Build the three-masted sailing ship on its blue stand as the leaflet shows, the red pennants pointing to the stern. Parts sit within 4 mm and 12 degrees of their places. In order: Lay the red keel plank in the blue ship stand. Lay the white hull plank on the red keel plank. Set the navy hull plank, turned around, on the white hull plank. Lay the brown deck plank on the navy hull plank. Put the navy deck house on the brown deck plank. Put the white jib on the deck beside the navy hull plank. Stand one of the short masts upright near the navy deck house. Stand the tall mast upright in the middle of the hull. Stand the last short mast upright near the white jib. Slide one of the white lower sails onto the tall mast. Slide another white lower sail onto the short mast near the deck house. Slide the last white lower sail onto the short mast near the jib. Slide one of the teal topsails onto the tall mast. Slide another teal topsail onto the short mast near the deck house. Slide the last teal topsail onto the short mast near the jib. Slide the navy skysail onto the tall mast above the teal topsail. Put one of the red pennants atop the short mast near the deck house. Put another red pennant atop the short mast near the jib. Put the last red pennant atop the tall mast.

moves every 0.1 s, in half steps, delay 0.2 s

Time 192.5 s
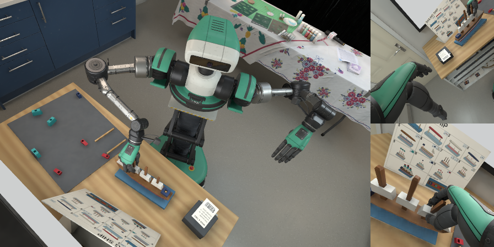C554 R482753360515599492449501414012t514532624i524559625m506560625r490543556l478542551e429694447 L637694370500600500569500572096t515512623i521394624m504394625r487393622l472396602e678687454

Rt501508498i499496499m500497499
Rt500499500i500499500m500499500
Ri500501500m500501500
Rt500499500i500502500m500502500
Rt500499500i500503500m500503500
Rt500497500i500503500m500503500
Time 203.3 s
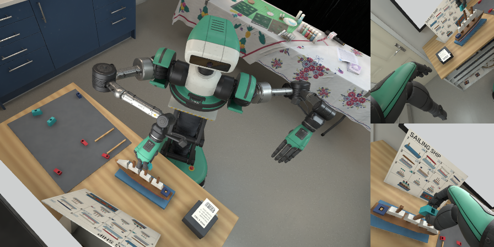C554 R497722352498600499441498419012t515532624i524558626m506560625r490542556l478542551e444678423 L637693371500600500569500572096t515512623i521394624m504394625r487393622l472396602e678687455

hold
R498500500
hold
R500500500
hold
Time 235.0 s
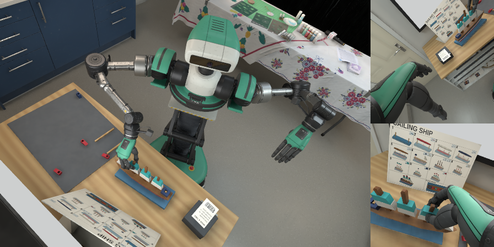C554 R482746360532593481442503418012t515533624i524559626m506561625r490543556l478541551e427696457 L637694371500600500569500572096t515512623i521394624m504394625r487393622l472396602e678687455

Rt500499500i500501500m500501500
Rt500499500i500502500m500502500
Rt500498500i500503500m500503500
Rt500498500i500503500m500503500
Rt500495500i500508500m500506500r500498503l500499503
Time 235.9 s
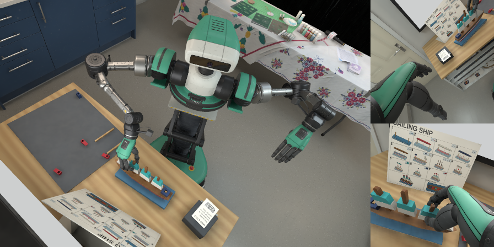C554 R482746360532593481442503418026t514526625i524567626m507568625r490541559l478541553e427696457 L637694370500600500569500572096t515512623i521394624m504394625r487393622l472396602e678687455

R500466502r500500502l500500502
R500442502r500500502
R497428503501500502500r500500502e500478500
R474436514r500500502l501500502e499478520
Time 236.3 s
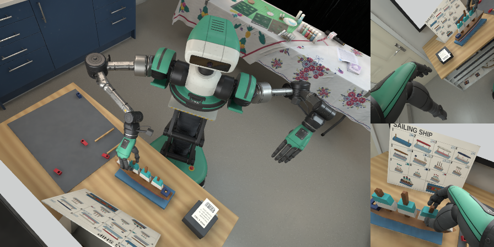C554 R482742360532593481442503418028t514525625i524568625m507567625r490540563l478539557e426694457 L637694370500600500569500572096t515512623i521394624m504394625r487393622l472396602e678687455

R439462531503502505500
R413492547503502505500
R403512555505502505500
R402522557504504507500
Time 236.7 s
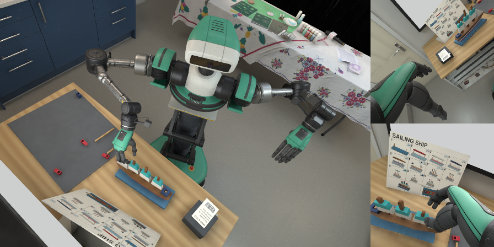C554 R474731365530594482441503419028t514525625i524568625m507567625r490540566l479539560e426692467 L637694370500600500569500572096t515512623i521394624m504394625r487393622l472396602e678687454

R405526556504504507500
R407524556504502507500
R408526558505502505500
R409526563505504505500
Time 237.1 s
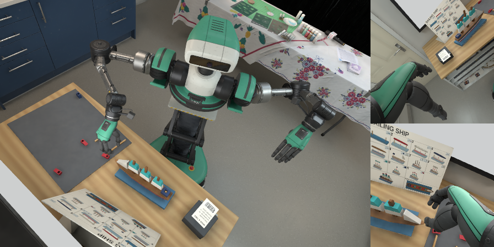C554 R454736376525595484440503420028t514525625i524568625m507567625r490540566l479539560e428694487 L637693371500600500569500572096t515512623i521394624m504394625r487393622l472396602e678687454

R410526567504504507500e529508577
R414524568504504507500e532510573
R417524571504504507500
R421528574504504507500
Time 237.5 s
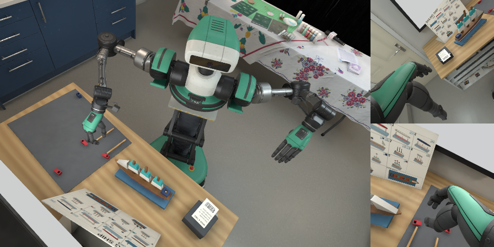C554 R436741390521597487438503421028t514525625i524568625m507567625r490540566l479539560e434696503 L637693370500600500569500572096t515512623i521394624m504394625r487393622l472396602e678687454

R422526578504502507500
R427526581504502507500e542502557
R431526584504504507500e543504553
R434528587504504507500e544502549
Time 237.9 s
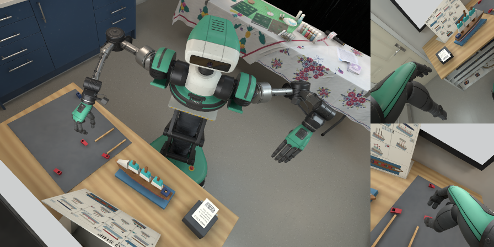C554 R421746403517598489437502423028t514525625i524568625m507567625r490540566l479539560e440695512 L637694370500600500569500572096t515512623i521394624m504394625r487393622l472396602e678687455

R437526592505504505500e545498546
R442528595505504505500e547502544
R446526596504504507500
R450526597504502507500
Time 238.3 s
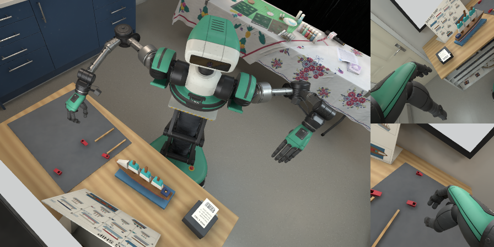C554 R407751422512599492435502424028t514525625i524568625m507567625r490540566l479539560e449696523 L637694371500600500569500572096t515512623i521394624m504394625r487393622l472396602e678687455

R454526600504502507500
R458526601504504507500e545506529
R460526601505504505500e543512527
R461526602505504505500e538512521
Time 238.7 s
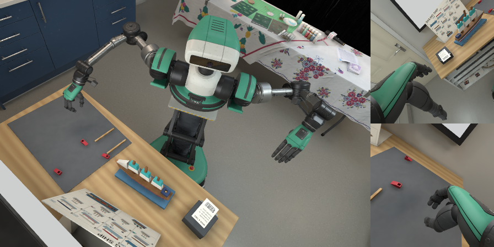C554 R396757445507600495433501426028t514525625i524568625m507567625r490540566l479539560e461696532 L637693371500600500569500572096t515512623i521394624m504394625r487393622l472396602e678687454

R463526604504502507500e537504519
R466530601504502507500e522470511
R469534595506504508500e509448504
R476536576e499452498
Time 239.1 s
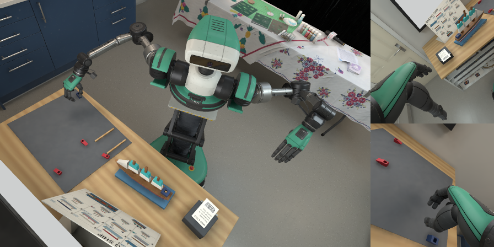C554 R388763466503600497432500427028t514525625i524568625m507567625r490540566l479539560e468696536 L637694371500600500569500572096t515512623i521394624m504394625r487393622l472396602e678687454

R484536550503502503500e491470494
R492528525e493486496
R496514507501500502500
hold
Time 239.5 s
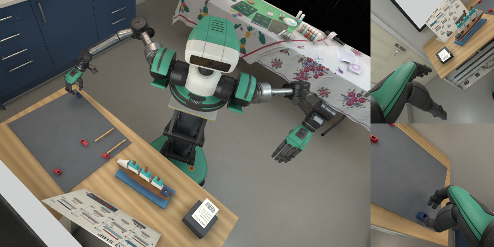C554 R384769479500600500430500428028t514525625i524568625m507567625r490540566l479539560e467689535 L637694371500600500569500572096t515512623i521394624m504394625r487393622l472396602e678687454

hold
hold
R504510499500502498500
R506520499501502496500e489488493
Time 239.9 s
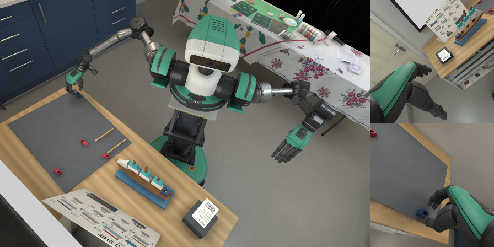C554 R384771480499600500430500428028t514525625i524568625m507567625r490540566l479539560e466689535 L637694371500600500569500572096t515512623i521394624m504394625r487393622l472396602e678687455

R507528497e484486490
R502530499502502499500
R500528498
R500522502
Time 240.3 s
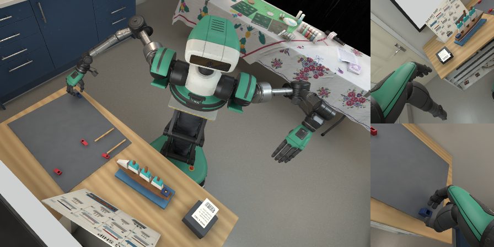C554 R385775480501600501430501429028t514525625i524568625m507567625r490540566l479539560e464687533 L637694371500600500569500572096t515512623i521394624m504394625r487393622l472396602e678687455

R500512502
hold
hold
hold
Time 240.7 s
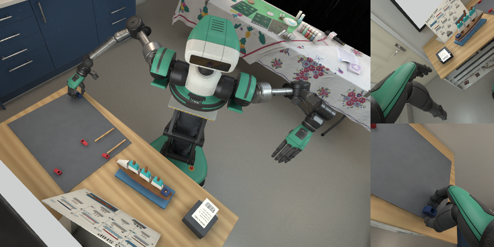C554 R385779480501600501429502429028t514525625i524568625m507567625r490540566l479539560e463688533 L637693371500600500569500572096t515512623i521394624m504394625r487393622l472396602e678687455

Rt501507499i499496500m500496500
hold
Ri500496500m500496500
Rt500503500i500496500m500496500
Ri500496500m500496500
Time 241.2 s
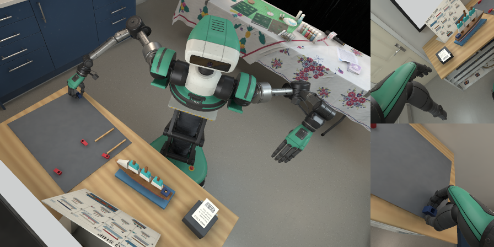C554 R385779480501600501429502429018t515531624i523564625m507563625r490540566l479539560e463688533 L637693371500600500569500572096t515512623i521394624m504394625r487393622l472396602e678687455

Rt499500500i500496500m500495500
Ri500501500m499500500
Rt500506498i500499499m500498499r500500499l500500499
Rt501512497i499496499m500497498r500500497l500500497
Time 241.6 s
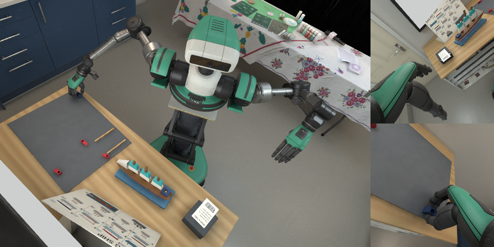C554 R385779480501600501429502429015t515531624i524561625m507560626r490540566l479539560e463688533 L637694371500600500569500572096t515512623i521394624m504394625r487393622l472396602e678687455

Rt502514496i499494498m500494497
R500492500r500500497l501500497
R500480500t501512496i499493498m499493497r500500497
R500470500l501501498
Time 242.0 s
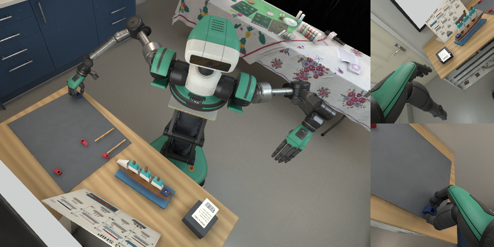C554 R385779480501600501429502429013t515533624i524561625m507561625r490540563l479539557e463688533 L637693371500600500569500572096t515512623i521394624m504394625r487393622l472396602e678687455

R500470500r500500497l500501498
R502478500l500500498
Rr500501497l500500498
R500496500
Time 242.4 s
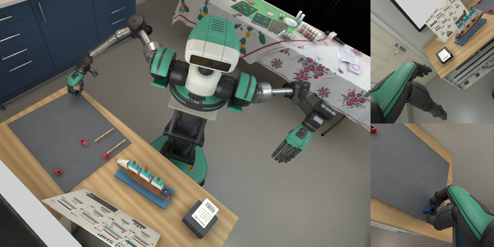C554 R385774480501600502429502429012t515533624i523561625m506560625r490540560l479540554e464686533 L637694371500600500569500572096t515512623i521394624m504394625r487393622l472396602e678687455

hold
Rr500501498l500501498
R504492491
R510476476498498500500
R518464451498496500500r499502499l500501500
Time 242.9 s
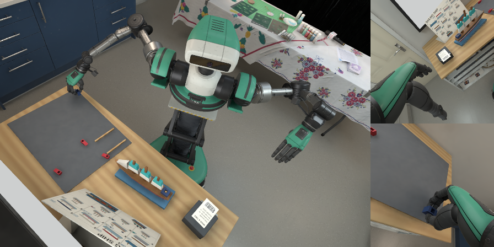C554 R385773480501600502429502429012t515533624i523561625m506560625r490541557l479540552e465685534 L637693371500600500569500572096t515512623i521394624m504394625r487393622l472396602e678687455

R528458424500496500500
R537460406500494500500
R543464397498494500500
R545466396498494500500
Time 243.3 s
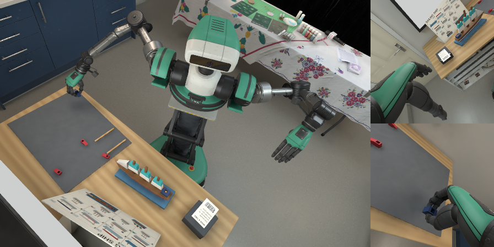C554 R388767471501600501430501428012t515533624i523561625m506560625r490543556l478542551e463678531 L637693371500600500569500572096t515512623i521394624m504394625r487393622l472396602e678687455

R547468396498494500500
R549468398498494500500
R551468399498496500500e478488472
R552466401498496500500e476508482
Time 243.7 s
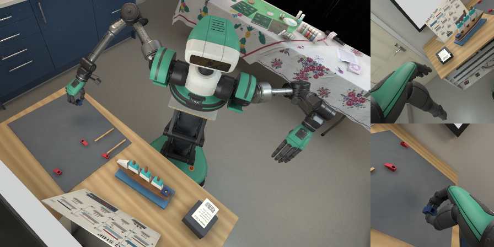C554 R397760450501600501434501425012t515533624i523561625m506560625r489543556l478542551e457665522 L637693371500600500569500572096t515512623i521394624m504394625r487393622l472396602e678687455

R554466404498496500500e471518485
R558466405498494500500e466520480
R559466405498494500500e463524475
R563466408498494500500e460528468
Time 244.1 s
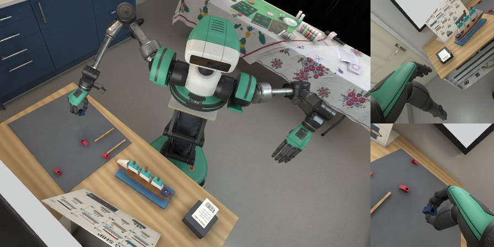C554 R409752427500600500437500423012t515533624i523561625m506560625r489543556l478542551e450665516 L637693371500600500569500572096t515512623i521394624m504394625r487393622l472396602e678687455

R566466411498494500500e456532461
R570466414
R571464416498494500500
R575466419500494500500
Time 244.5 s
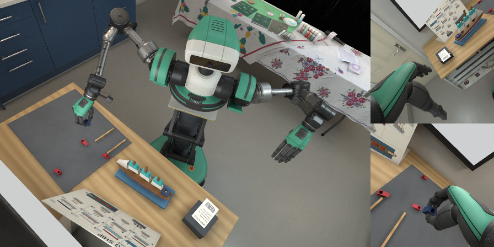C554 R420746410500600499439500420012t515533624i523561625m506560625r489543556l478542551e443670511 L637694370500600500569500572096t515512623i521394624m504394625r487393622l472396602e678687454

R578466422500494498500
R582468425500494500500
R583466427498494500500
R586466430498494500500
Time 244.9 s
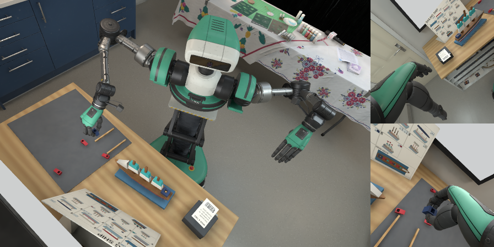C554 R435739393500600499442499418012t515533624i523561625m506560625r489543556l478542551e433679498 L637693371500600500569500572096t515512623i521394624m504394625r487393622l472396602e678687455

R590466433500494500500
R591468435500494500500
R593468438500494500500e512574361
R594468440e527552360
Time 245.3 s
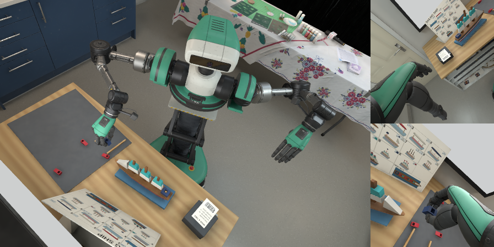C554 R455731377501600498446499416012t515533624i523561625m506560625r489543556l478542551e426701469 L637693371500600500569500572096t515512623i521394624m504394625r487393622l472396602e678687455

R598466443500494502500e538534365
R599468445498494501500t500512497m500494498e548522374
R599468445498494500500e554510383
R597474447498494500500e557498396
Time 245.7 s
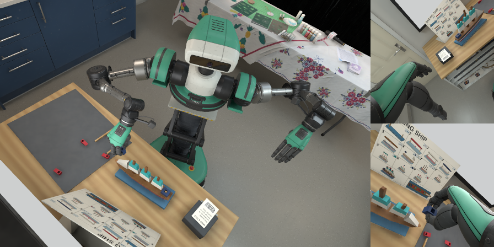C554 R474725365500600498449498414012t515533624i523561625m506560625r489543556l478542551e433709441 L637694370500600500569500572096t515512623i521394624m504394625r487393622l472396602e678687455

R594484450500494500500e554478412
R575502460e541480440
R544520478498498500500
R518524492
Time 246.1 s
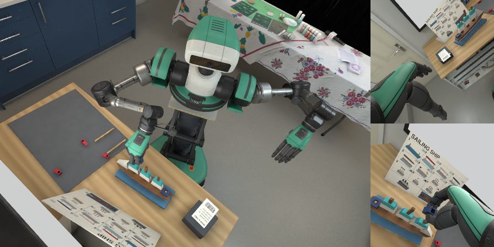C554 R491720355500600497452498412013t515533624i523561625m506561625r489543556l478542551e441708426 L637694370500600500569500572096t515512623i521394624m504394625r487393622l472396602e678687454

R504514499
hold
hold
hold
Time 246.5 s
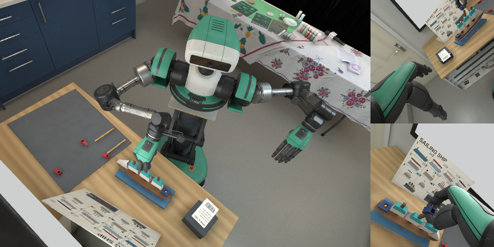C554 R497724352500600497452497412013t515533624i523561625m506561625r489543556l478542551e445708422 L637694370500600500569500572096t515512623i521394624m504394625r487393622l472396602e678687455

R500500500502502500500
R500500502504504501500
R500500500504504501500
R500502500504504499500e499486498
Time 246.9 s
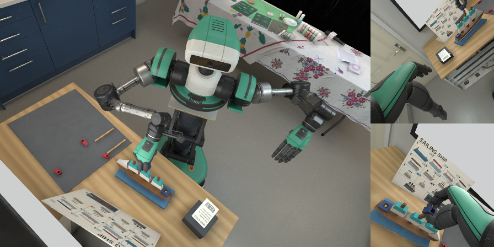C554 R497724352500600497452498413013t515533624i523561625m506561625r489543556l478542551e445708421 L637694370500600500569500572096t515512623i521394624m504394625r487393622l472396602e678687455

R498506500e493484503
R498510501500502500500e493488504
R500518502e495500505
R500522500e497506505
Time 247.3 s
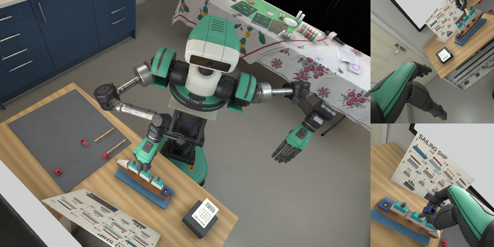C554 R497725352500600500450500414013t515533624i523561625m506561625r489543556l478542551e445706421 L637694370500600500569500572096t515512623i521394624m504394625r487393622l472396602e678687455

R500516500
Rt502512496
hold
hold
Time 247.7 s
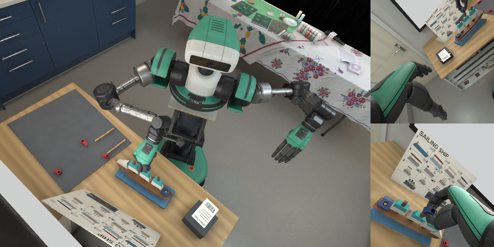C554 R497728352500600499450499414013t515533624i523561625m506561625r489543556l478542551e444706422 L637693370500600500569500572096t515512623i521394624m504394625r487393622l472396602e678687454

R500510500
R498522500
R498534500
R498540500
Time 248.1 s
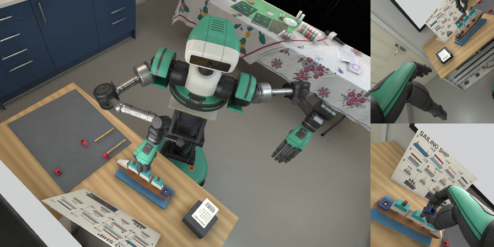C554 R497730352500600499450500414012t515533624i523561625m506561625r489543556l478542551e444707423 L637694370500600500569500572096t515512623i521394624m504394625r487393622l472396602e678687454

R500540500
R500530500
R502516500
hold
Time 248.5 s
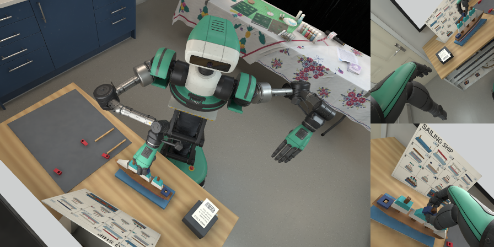C554 R497737352500600499450500414012t515533624i523561625m506561625r489543556l478542551e443710424 L637694370500600500569500572096t515512623i521394624m504394625r487393622l472396602e678687454

hold
hold
Rt501506499i499497499m500497499
Rt501500500i500499500m500499500
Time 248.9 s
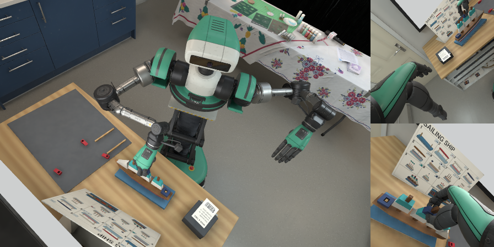C554 R497739352500600499450499414012t515533624i523561625m506561625r489543556l478542551e443711424 L637694370500600500569500572096t515512623i521394624m504394625r487393622l472396602e678687454

Rt500499500i500501500m500501500
Rt500499500i500502500m500502500
Rt500499500i500503500m500503500
Rt500498500i500503500m500503500
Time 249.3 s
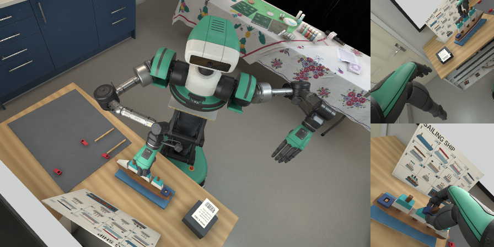C554 R497739352500600499450499414016t515531624i523562625m506562625r489543556l478542551e443711424 L637694370500600500569500572096t515512623i521394624m504394625r487393622l472396602e678687454

Rt500495500i500504500m500505500r500498504l501498502
Rr500499503l500499503
Rr500498507l501498505
Ri500501500r500500504l500499504
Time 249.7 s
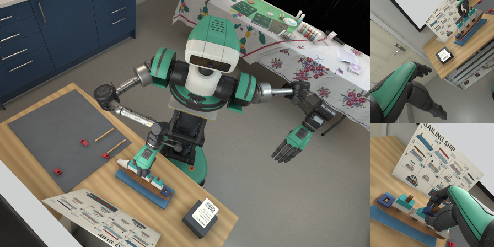C554 R497739352500600499450499414025t515527624i523567625m506567625r490542558l478541553e443711424 L637694370500600500569500572096t515512623i521394624m504394625r487393622l472396602e678687454

R500486502r500500504l500500502
R500464502r500500502l500500502
R495444503r500500502
R488434507r500500502
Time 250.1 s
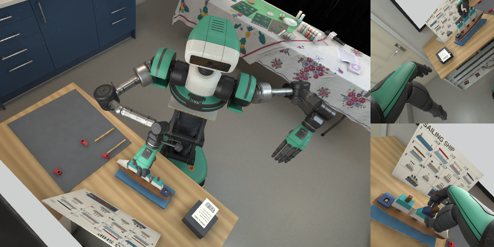C554 R497737352500600499450499414026t515526624i523567625m506568625r490541563l478540557e443711424 L637694370500600500569500572096t515512623i521394624m504394625r487393622l472396602e678687454

R466452521l501500501e478474522
R435488538500502500500r500499501l501500501
R412522549
R407542554r500499501
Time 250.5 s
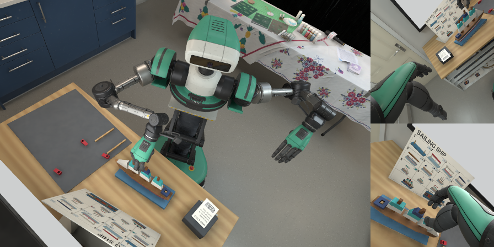C554 R490727356500600499449499414027t515526624i523568625m506568625r490541565l478540559e439705429 L637694370500600500569500572096t515512623i521394624m504394625r487393622l472396602e678687455

R409546554502502500500l500500501
R409548553
R410546551500504500500
R409548553
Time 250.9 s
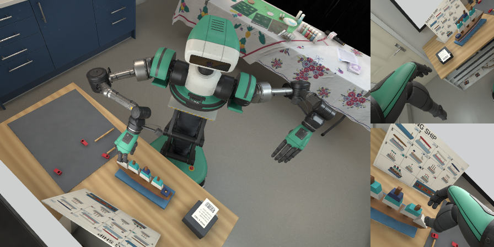C554 R474735366500600500448500414027t515526624i523568625m506568625r490540566l478539559e431706445 L637693371500600500569500572096t515512623i521394624m504394625r487393622l472396602e678687455

R409548553
R409546553500502500500
R409546553
R409546553500502500500
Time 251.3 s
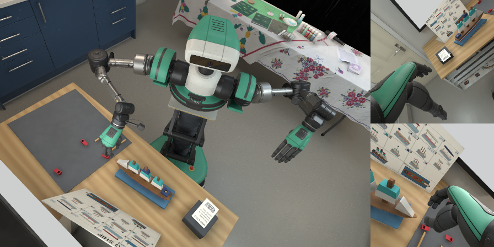C554 R455745376500600499447500415027t515526624i523568625m506568625r490540566l478539560e426700470 L637693371500600500569500572096t515512623i521394624m504394625r487393622l472396602e678687455

R409546553500502500500e517456574
R409546553500504500500e520462564
R409546553
R409550553
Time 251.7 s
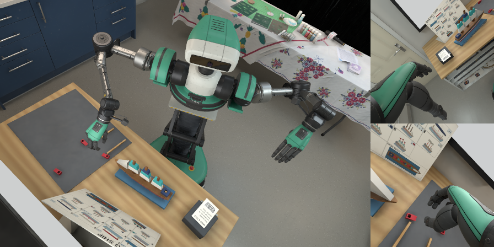C554 R437754387500600500446500416027t515526624i523568625m506568625r490540566l478539560e428689488 L637693370500600500569500572096t515512623i521394624m504394625r487393622l472396602e678687455

R412546549500502502500
R421552547
R438552537500502500500
R460546523
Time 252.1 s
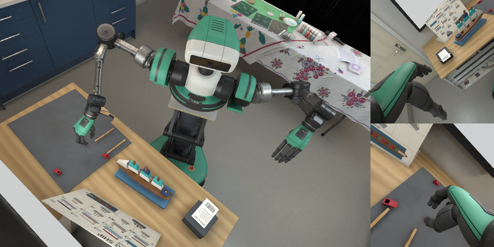C554 R419764398500600500445500417027t515526624i523568625m506568625r490540566l478539560e432683497 L637693370500600500569500572096t515512623i521394624m504394625r487393622l472396602e678687454

R481532510
R493514503
R500502500
hold
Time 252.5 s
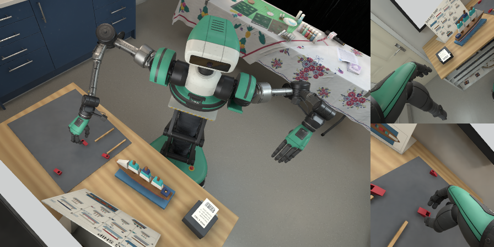C554 R412773403500600500444500417027t515526624i523568625m506568625r490540566l478539560e432682497 L637693370500600500569500572096t515512623i521394624m504394625r487393622l472396602e678687454

hold
R496516499502502500500
R494532501502504500500
R496538501
